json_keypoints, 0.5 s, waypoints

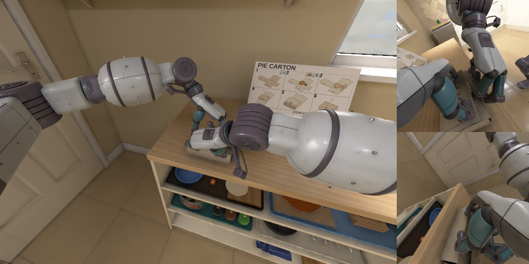R 622 171 50, 48 7 -87, -9 100 3, 32, tips 24 22 136, 24 94 137, 9 55 93. L 670 184 74, -16 -3 -99, -9 100 -2, 32, tips 24 -22 136, 24 -94 137, 8 -55 93. Base. Head 25 38. Camera 253 36 451, 71 33 -62, 42 -91 0
{"right": {"points": [564.0, 162.7, 155.2, 624.4, 145.4, 49.7, 619.5, 196.8, 51.1], "thumb": [23.7, 22.4, 135.8], "index": [24.1, 94.2, 137.2], "middle": [9.0, 54.7, 92.6]}, "left": {"points": [689.8, 187.7, 192.6, 667.6, 209.3, 73.8, 672.5, 157.9, 74.8], "thumb": [23.9, -22.2, 135.9], "index": [23.9, -93.9, 137.0], "middle": [8.3, -54.5, 93.1]}, "base": [0.0, 0.0, 0.000], "head": [0.436, 0.671]}

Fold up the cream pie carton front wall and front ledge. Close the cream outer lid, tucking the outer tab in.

{"right": {"points": [567.5, 163.1, 155.2, 627.9, 145.9, 49.7, 623.0, 197.2, 51.2], "thumb": [23.7, 22.4, 134.8], "index": [24.1, 94.3, 137.2], "middle": [9.0, 54.6, 92.4]}, "left": {"points": [689.6, 187.7, 185.3, 667.4, 209.2, 66.5, 672.3, 157.9, 67.5], "thumb": [23.8, -21.9, 135.3], "index": [23.9, -93.8, 138.1], "middle": [8.4, -54.3, 93.2]}, "base": [0.0, 0.1, 0.000], "head": [0.433, 0.671]}
